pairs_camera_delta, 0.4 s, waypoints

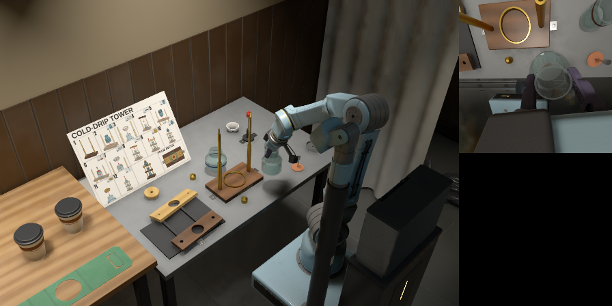R 140 4 1753, -28 58 76, 62 -50 61, 47. Base. Camera 1285, 0 -78 -63

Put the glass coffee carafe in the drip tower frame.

position x=-91 y=+27 z=-2 rotation rx=+0.4 ry=+6.4 rz=+5.6 grip=-9 | base forward=+0 left=+0 turn_left=+0.0
